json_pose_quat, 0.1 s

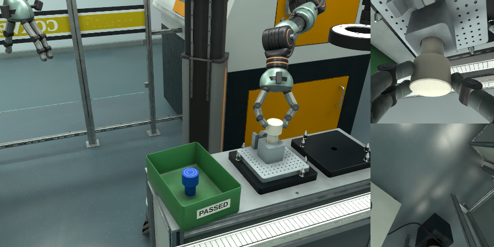R 657 -237 312, 0 0 -100, 0 100 0, 126, tips 0 -75 146, 12 74 147, -12 74 147. L 471 449 149, 52 18 -84, -34 94 -1, 36, tips 0 26 145, 12 -26 146, -12 -27 146. Camera 1336 587 602, -79 -38 -48, -43 90 0
{"right": {"position": [0.657, -0.237, 0.312], "rotation": [0.001, 0.000, -1.000, 0.001], "gripper": 0.126, "thumb": [0.000, -0.075, 0.146], "index": [0.012, 0.074, 0.147], "middle": [-0.012, 0.074, 0.147]}, "left": {"position": [0.471, 0.449, 0.149], "rotation": [0.282, -0.169, 0.943, 0.044], "gripper": 0.036, "thumb": [0.000, 0.026, 0.145], "index": [0.012, -0.026, 0.146], "middle": [-0.012, -0.027, 0.146]}}

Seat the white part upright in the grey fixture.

{"left": {"position": [0.471, 0.450, 0.143], "gripper": 0.021, "thumb": [0.000, 0.001, 0.136], "index": [0.012, -0.007, 0.140], "middle": [-0.012, -0.005, 0.139]}}
